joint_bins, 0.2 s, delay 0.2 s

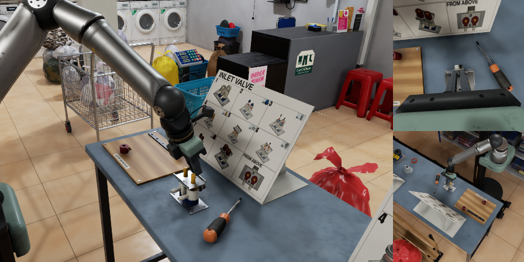R joints 75 39 -53 107 65 44 106, -163 -531 90, 1 -37 -93, -100 0 0, 8. Torso joints 514. Base. Camera -825 -73 582, 74 -51 -43, -56 -83 3

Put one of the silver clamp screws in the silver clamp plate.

129 129 129 128 129 127 127 13 128 128 128 128
